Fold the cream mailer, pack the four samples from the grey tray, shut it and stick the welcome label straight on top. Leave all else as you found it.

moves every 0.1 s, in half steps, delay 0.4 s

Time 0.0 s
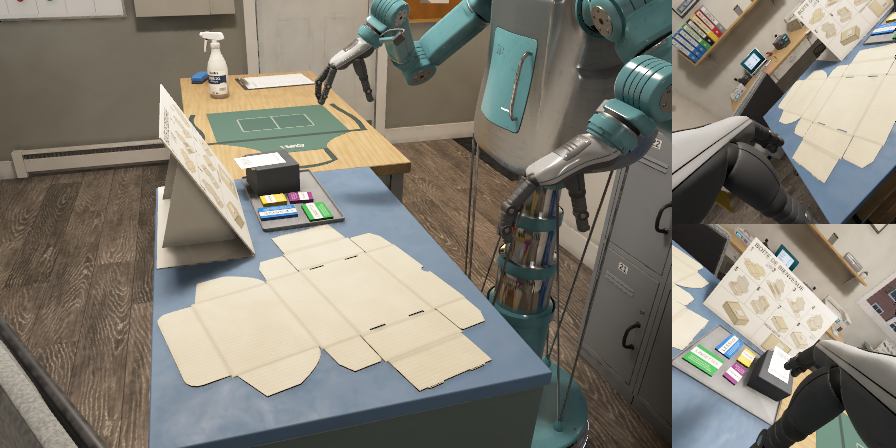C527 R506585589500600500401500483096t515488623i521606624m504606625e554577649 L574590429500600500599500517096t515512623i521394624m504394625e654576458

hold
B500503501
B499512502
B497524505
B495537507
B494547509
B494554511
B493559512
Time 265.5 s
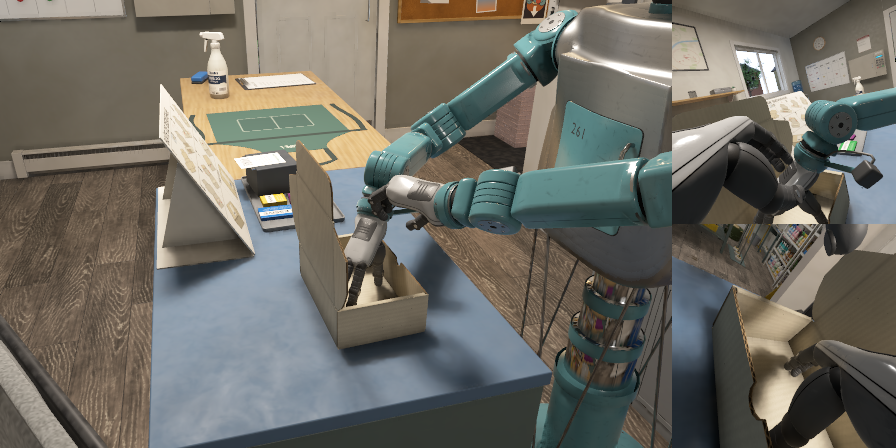C527 R513640461498600497449497414096t515488623i521606624m504607626e555593549 L525599459484575565586542473030t515476624i521431626m504431625e602551374

Rt500505501m500501500 L495520400517460489500e567548488
Rt500504500 L503524401513464487500e564538490
L510528403512468486500e559530491
L513528410509472485500e555522492
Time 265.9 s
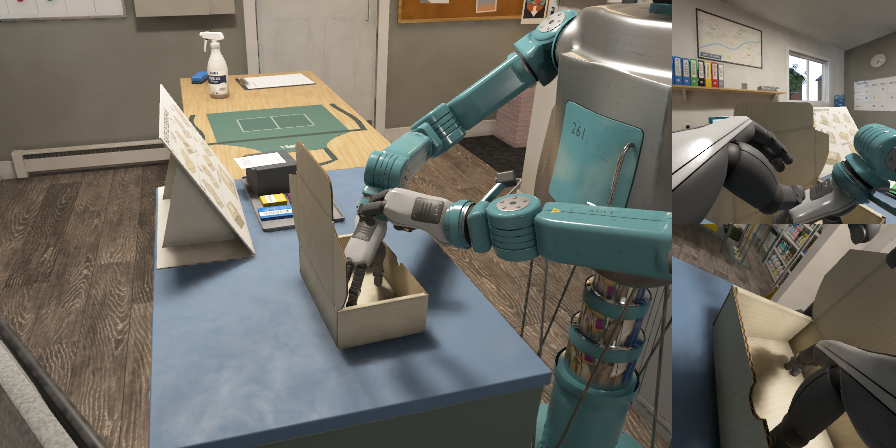C527 R513640461499600497449497414096t515489623i521606624m504608626e555593549 L519597444464557574591540513030t515476624i521431626m504431625e617569369

Rm500499500 L516528421504476486500e549514494
L518524432501482489500e542508495
L518520445501486489500e535506496
Rm500498501 L515516458501488492500
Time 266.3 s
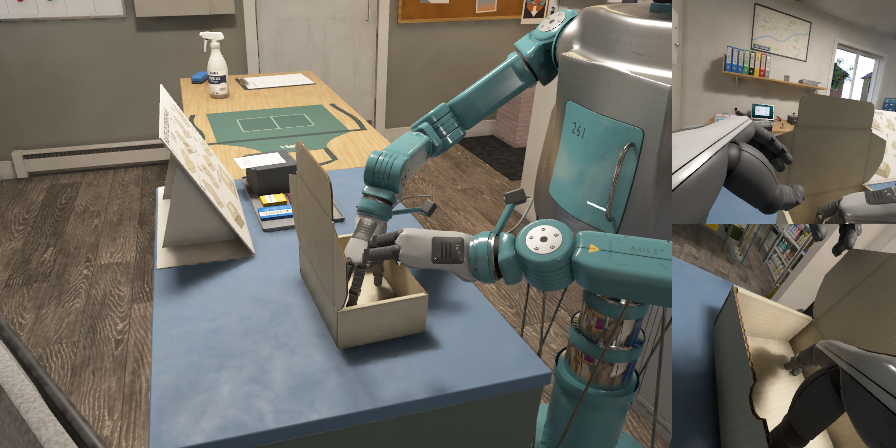C527 R513640461499600498449498414096t515490622i521606624m504608625e555593549 L520601423452555569588529539030t515476624i521431626m504431625e630575367

Rt501502501 L509510473501492494500
L503506485
hold
Rm500498501
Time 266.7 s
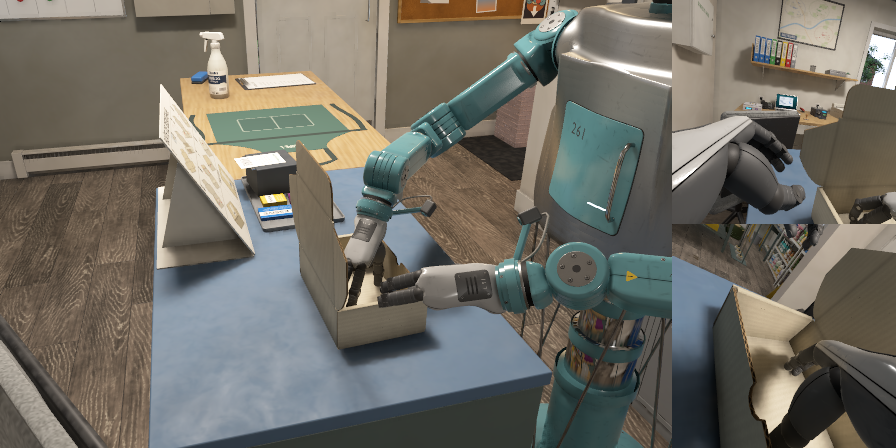C527 R513640461499600498449498414096t515490622i521606624m504608624e555593548 L524606411449557564585521549030t515476624i521431626m504431625e636576366

hold
hold
Rm500497502
hold
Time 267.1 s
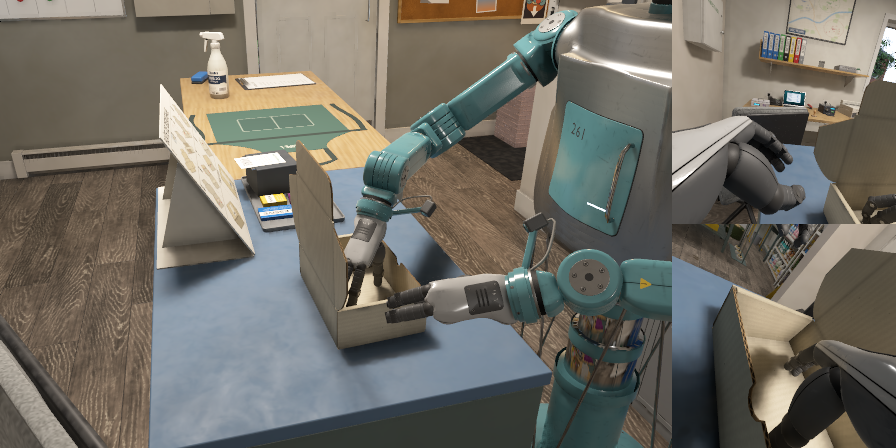C527 R513640461499600498449498414096t515490623i521606624m504607625e555593548 L525607407448558562583519552030t515476624i521431626m504431625e638575366

hold
L497502500
hold
Rm500497501
hold
hold
hold
Rm500496501
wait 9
Rm500495501 L462512510500498500500
L425524521
L416530533500498497500
L431528539
L454520542
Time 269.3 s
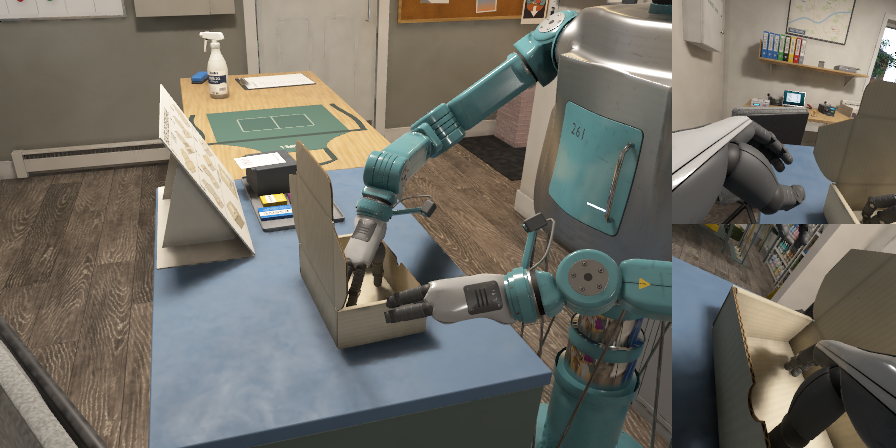C527 R512640461499600498450497414096t515490623i521606624m504607625e555593549 L524607407448558562583519552030t515476624i521431626m504431625e636577367

Rm500495502 L471512541
L483504534
L490502526
L496500514
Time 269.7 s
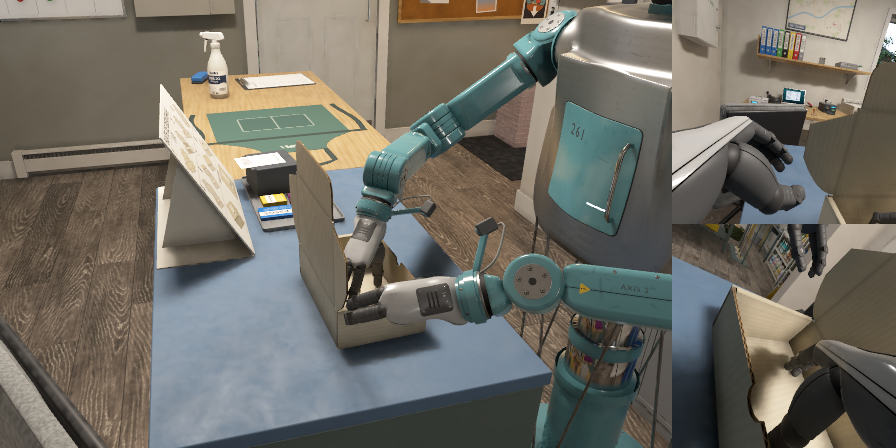C527 R512640461499600498450497414096t516489623i521606624m504607625e555593548 L510612413448559562583518553030t515476624i521431626m504431625e624582372

L499502506
hold
hold
hold
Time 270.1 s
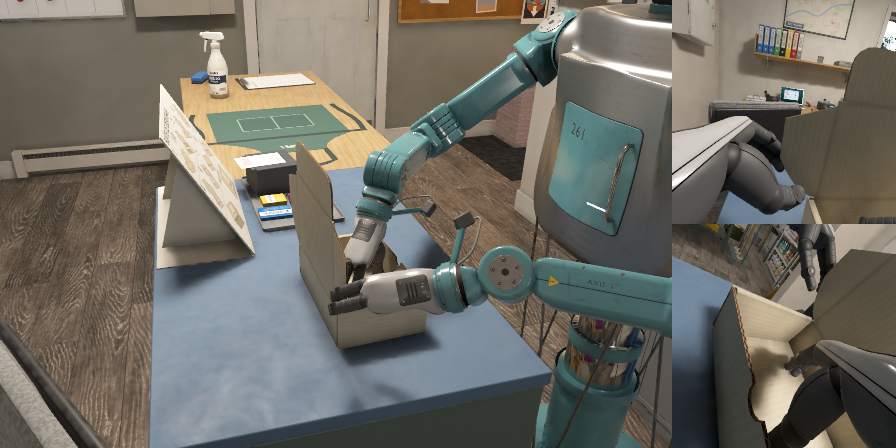C527 R512640461499600497450497414096t515490623i521606624m504607625e555593549 L506613421448559562583518553030t515476624i521431626m504431625e619587378

hold
L510502503498498501500
L522502505500496503500
L530504509498494504500
L534506514499494506500
